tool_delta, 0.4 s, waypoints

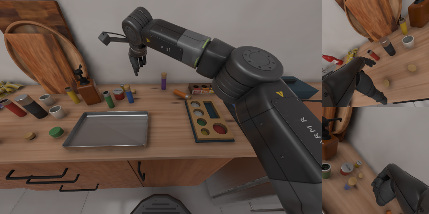R -114 249 477, 0 100 0, -34 0 94, 0, tips 21 44 80, 17 48 125, 6 44 74, -10 40 66, -22 39 60. L -649 301 201, 1 100 -1, 25 -1 -97, 96, tips 15 12 123, 24 -105 124, 6 -106 125, -10 -40 67, -21 -39 60. Base. Head 0 37. Camera 410, 0 71 71, 100 0 0

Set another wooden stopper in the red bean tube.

R348517500501500515500t500500500i500500500m500499500r499500500l500500500 L500500501t500500500i500500500m500500500r500501501l500500500 B500500500
